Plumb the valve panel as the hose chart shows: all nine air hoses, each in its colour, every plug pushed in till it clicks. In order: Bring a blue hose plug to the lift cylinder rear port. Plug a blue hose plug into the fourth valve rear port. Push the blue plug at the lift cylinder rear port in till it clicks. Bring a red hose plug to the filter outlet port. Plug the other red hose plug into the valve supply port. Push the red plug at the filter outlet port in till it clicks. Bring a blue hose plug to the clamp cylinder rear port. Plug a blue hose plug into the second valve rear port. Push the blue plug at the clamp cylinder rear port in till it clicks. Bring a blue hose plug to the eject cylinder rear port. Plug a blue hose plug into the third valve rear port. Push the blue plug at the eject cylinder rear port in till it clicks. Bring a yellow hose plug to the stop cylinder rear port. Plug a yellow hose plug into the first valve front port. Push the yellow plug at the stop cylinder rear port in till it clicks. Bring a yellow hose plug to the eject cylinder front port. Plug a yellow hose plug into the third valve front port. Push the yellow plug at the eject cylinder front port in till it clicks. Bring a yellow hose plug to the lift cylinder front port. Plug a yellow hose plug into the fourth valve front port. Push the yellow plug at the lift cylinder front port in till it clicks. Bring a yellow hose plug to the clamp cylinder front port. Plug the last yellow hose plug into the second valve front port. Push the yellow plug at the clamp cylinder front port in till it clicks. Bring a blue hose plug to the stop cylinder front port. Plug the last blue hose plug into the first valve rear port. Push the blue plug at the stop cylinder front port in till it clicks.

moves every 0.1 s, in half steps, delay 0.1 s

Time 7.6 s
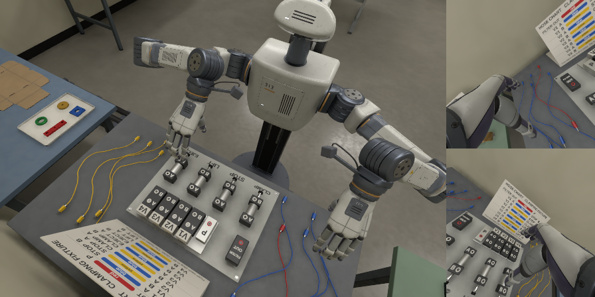C555 R482638350500600500449500414096t515488623i521606624m504606625r487607622l472604602e441618430 L568646290500600500551500586096t515512623i521394624m504394625r487393622l472396602e652640320

hold
R500496500 L500496500
R500484500e500484500 L500484500e500484500
R500468500e500468500 L500470500e500468500
R500454500e500456500 L500454500e500456500
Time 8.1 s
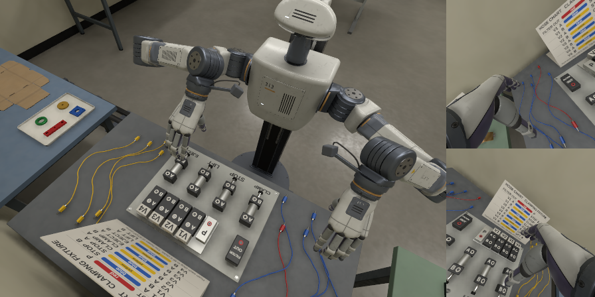C555 R482636350500600500449500414096t515488623i521606624m504606625r487607622l472604602e441617430 L568643290500600500551500586096t515512623i521394624m504394625r487393622l472396602e652639320

R500446502e502452499 L500446500e496452499
R500448500e502452499 L500448500e496454499
R500454500e500456500 L500454500e498456500
R500458498e500456500 L500456500e500456500
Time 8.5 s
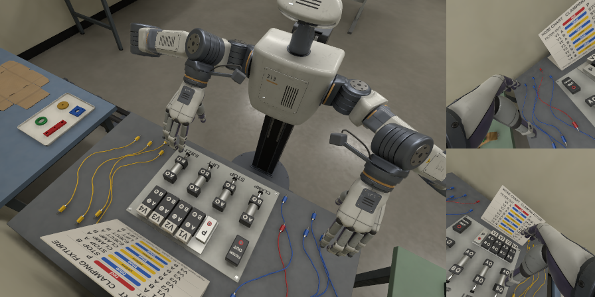C555 R482626350500600500449500414096t515488623i521606624m504606625r487607622l472604602e442607429 L568633290500600500551500586096t515512623i521394624m504394625r487393622l472396602e651630320

R500458500e500458500 L500458500e500456500
R500460500e500458500 L500460500e502458500
R500458500e500458500 L500458500e500458500
R500458500e500458500 L500458500e500458500
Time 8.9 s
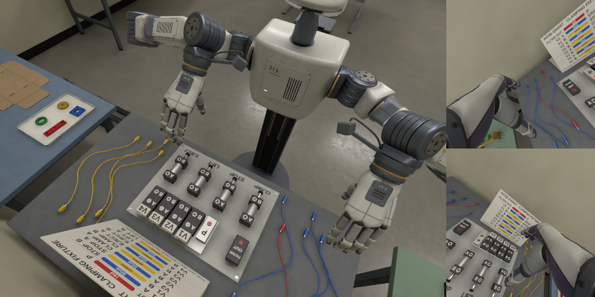C555 R482617350500600500449500414096t515488623i521606624m504606625r487607622l472604602e442598429 L568624290500600500551500586096t515512623i521394624m504394625r487393622l472396602e651621320

R500460500e500460500 L500460500e500460500
R500468500e498464501 L500468500e504464501
R500482500e498474501 L500482500e506474501
hold
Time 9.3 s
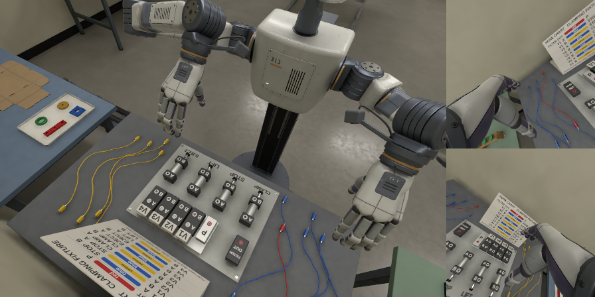C555 R482610350500600500449500414096t515488623i521606624m504606625r487607622l472604602e442590429 L568617290500600500551500586096t515512623i521394624m504394625r487393622l472396602e651613320

hold
hold
hold
hold
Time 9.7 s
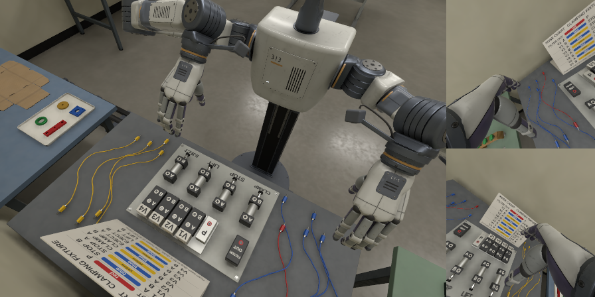C555 R482610350500600500449500414096t515488623i521606624m504606625r487607622l472604602e441589430 L568617290500600500551500586096t515512623i521394624m504394625r487393622l472396602e652611320

B500498500
B500488500
B500472500
B500458500
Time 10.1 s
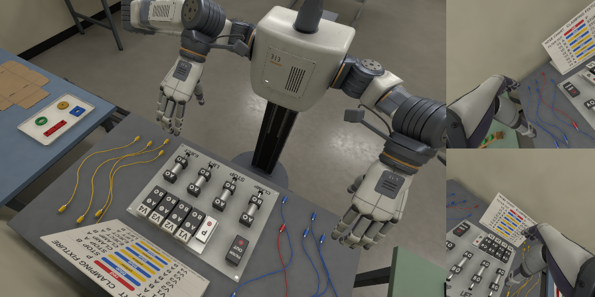C555 R481609351500600500449500414096t515488623i521606624m504606625r487607622l472604602e440589430 L567617291499600500551500586096t515512623i521394624m504394625r487393622l472396602e650611321

B500453500
B500459500
B500474500
hold
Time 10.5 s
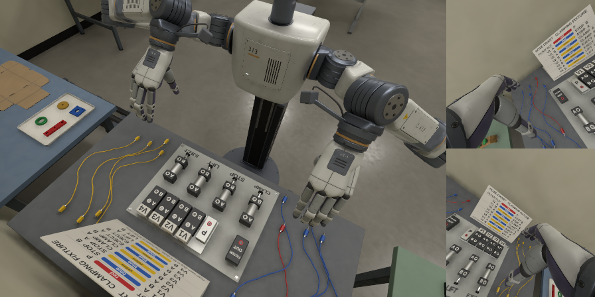C555 R462610362501600500449500414096t515488623i521606624m504606625r487607622l472604602e425589440 L548616302501600499551500586096t515512623i521394624m504394625r487393622l472396602e635611330

L522506487
hold
hold
hold
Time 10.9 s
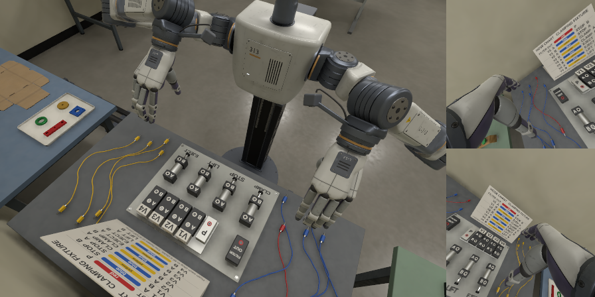C555 R466609360500600500449500414096t515488623i521606624m504606625r487607622l472604602e423589440 L551617300499600500551500586096t515512623i521394624m504394625r487393622l472396602e633611332

hold
hold
hold
hold
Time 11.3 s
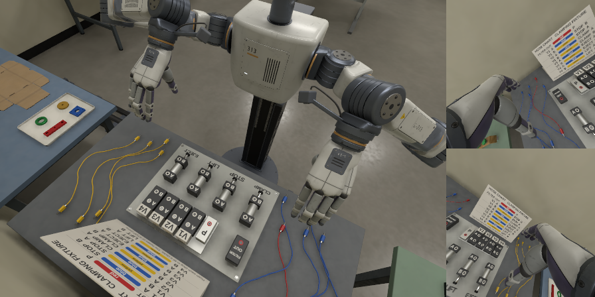C555 R463610361500600500449500414096t515488623i521606624m504606625r487607622l472604602e423589441 L549617302500600500551500586096t515512623i521394624m504394625r487393622l472396602e633611331

hold
hold
Li499500500m500504500
Li498500500m500524497r500516501l500505502
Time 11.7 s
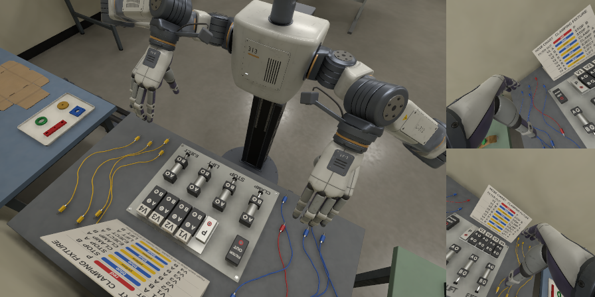C555 R464610361500600500449500414096t515488623i521606624m504606625r487607622l472604602e423589441 L550617301500600500551500586096t515512623i521394624m504394625r487393622l472396602e633611331

Li496500500m501550480r500543492l502529507
Li495500500m502553456r502561465l506557491
Lm502532458r503546448l507557463
Lm501511476l504530455
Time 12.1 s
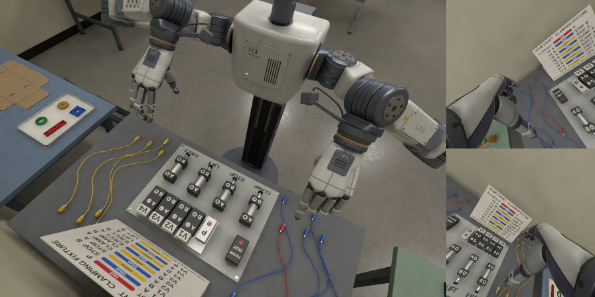C555 R464610361500600500449500414096t515488623i521606624m504606625r487607622l472604602e423589441 L550617301500600500551500586074t515512623i516395624m505452592r489452599l476444602e633611331

Lm500502493r501503482l500506469
Lm500501495l500500491
Lr500499496l501500496
Ri499500500m500496500
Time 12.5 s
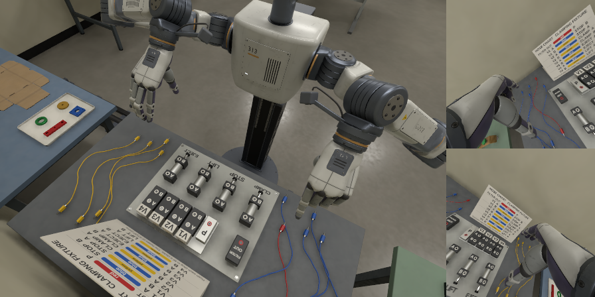C555 R464610361500600500449500414096t515488623i521606624m504606625r487607622l472604602e423589441 L550617301500600500551500586071t515512623i515396624m506456576r490461569l478462562e633611331

Ri497500500m500476497r500484501l500495502 Lr500500498
Ri496500500m501450480r500456492l502471507 Lr500500499
Ri496500500m502446456r502439465l506443491
Ri497500500m502468458r503455448l507443463
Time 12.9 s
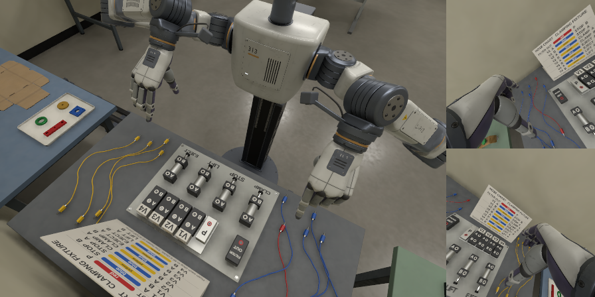C555 R464610361500600500449500414082t515488623i518605624m505565613r487572618l473583609e423589441 L550617301500600500551500586071t515512623i515396624m506456575r490460566l479461560e633611331

Rm501489476r502481459l504469453
Rm500498493r501497482l500495471
Rm500499495l500501489
Rr500501496l501501496
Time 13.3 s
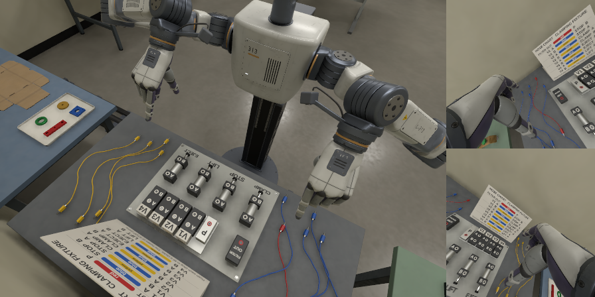C555 R464610361500600500449500414071t515488623i515604624m506544578r490539570l478539563e423589441 L550617301500600500551500586071t515512623i515396624m506456575r490460566l479461560e633611331

R502502499500500498500
R509508498501500494500r500500498l500500499
R517516496502500486500
R531524493502500478500e499508498
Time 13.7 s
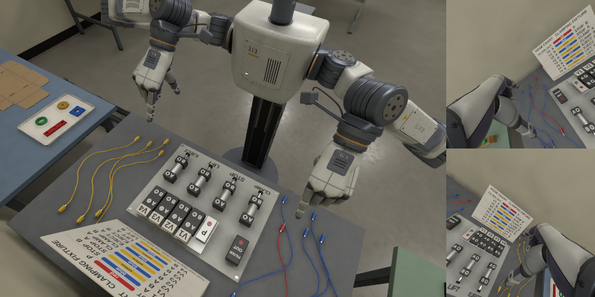C555 R465610361503600501449502414071t515488623i515604624m506544575r490540566l479539560e423589440 L550617301500600500551500586071t515512623i515396624m506456575r490460566l479461560e633611331

R541534492504502468500e499508498
R553540493508504459500e497512495
R564542493511506449500e496520493
R576542494513510441500e496522493
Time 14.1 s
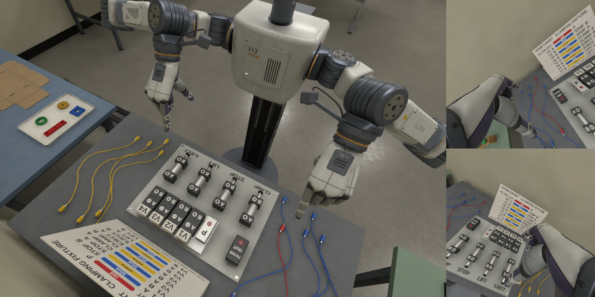C555 R475617359527596504450518415071t515488623i515604624m506544575r490540567l478539560e423591439 L550617301500600500551500586071t515512623i515396624m506456575r490460566l479461560e633611331

R584540495517516432500e496526491
R590532496521522425500e496530491
R592522495529528417500e497532489
R591512490537534410500e497534489
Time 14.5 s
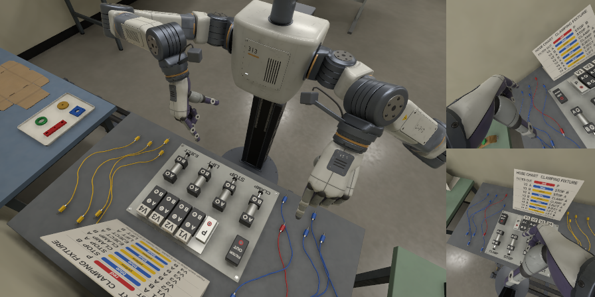C555 R495624359570571509457552426071t515488623i515604624m506544575r490540567l478539560e422596437 L550617301500600500551500586071t515512623i515396624m506456575r490460566l479461560e633611331

R583500484545542406500e496538491
R570492475554550402500e496542493
R555488460565556397500e496546493
R532488446574560397500e498548491
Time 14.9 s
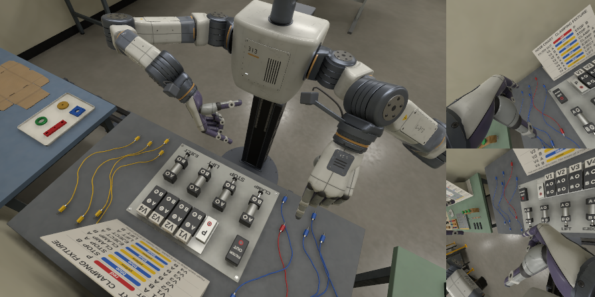C555 R512621354599512495488591460071t515488623i515604624m506544575r490540567l478539560e421604435 L550617301500600500551500586071t515512623i515396624m506456575r490460566l479461560e633611331

R509494432582566395500e500550492
R487490422588568397500e499548496
R471476418589564395500e500540494
R462456422585558394500
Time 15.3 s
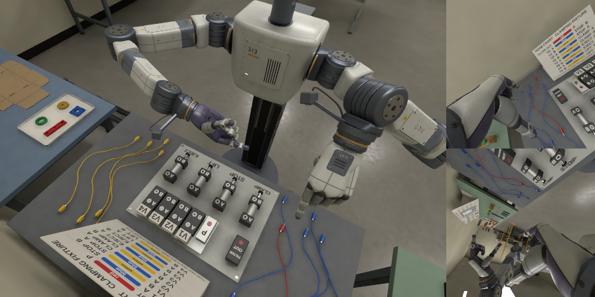C555 R512617338573462443550586508071t515488623i515604624m506544575r490540567l478539560e421613434 L550617301500600500551500586071t515512623i515396624m506456575r490460566l479461560e633611331

R452458428585554394500
R444470434587550392500
R443494442587546392500
R444516453587542394500
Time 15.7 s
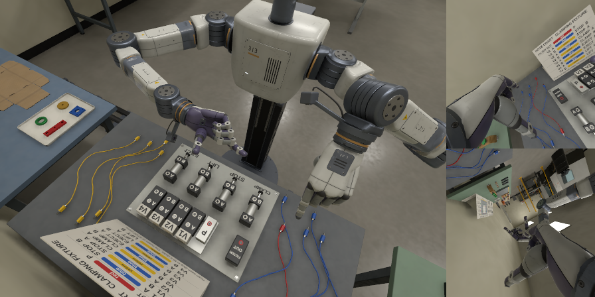C555 R500610322518477404597520513071t515488623i515604624m506544575r490540567l478539560e421618432 L550617301500600500551500586071t515512623i515396624m506456575r490460566l479461560e633611332

R449536466586540396500
R458550479585536402500
R469560492584534406500e502530499
R479562503580534413500e502530499
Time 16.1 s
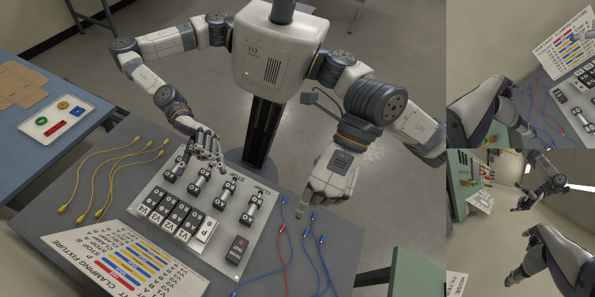C555 R490621316494535407585452477071t515488623i515604624m506544575r490540566l478539560e422622431 L550617301500600500551500586071t515512623i515396624m506456575r490460566l479461560e633611332

R486568515576532418500
R486576523574532428500
R481598534575532439500
R477610544574532451500
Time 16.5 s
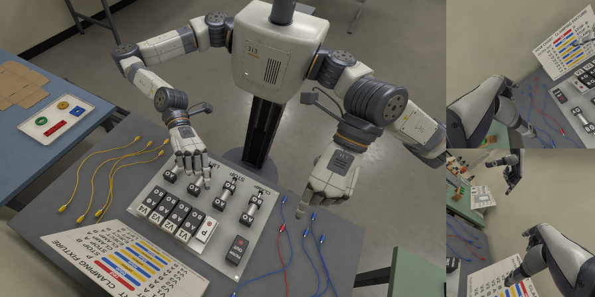C555 R487638320509579439542442431071t515488623i515604624m506544575r490540566l478539560e423627431 L550617301500600500551500586071t515512623i515396624m506456575r490460566l479461560e633611331

R475614551572532461500
R478604554566530467500
R484588554556524473500
R490568549546520481500
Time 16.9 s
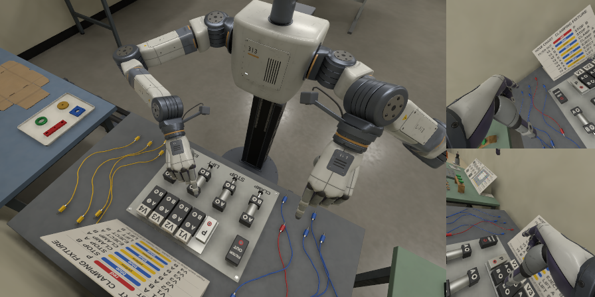C555 R483660332525594479511475404071t515488623i515604624m506544575r490540566l478539560e422631434 L550617301500600500551500586071t515512623i515396624m506456575r490460566l479461560e633611331

R494552542536516487500
R496534530527512490500
R497520518516506494500
R498510508
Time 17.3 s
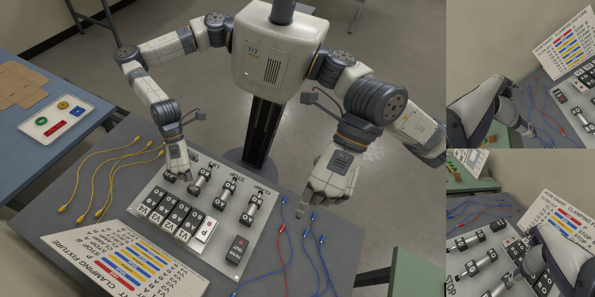C555 R482670341533594498499498400071t515488623i515604624m506544575r490540566l478539560e422633437 L550617301500600500551500586071t515512623i515396624m506456575r490460566l479461560e633611331

hold
R500500500500500500500
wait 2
Rt500509501i500491501 L501506502502504500500t500491501i500509501
Rt500512501i500488501 L503514505504510501500t500488501i500512501
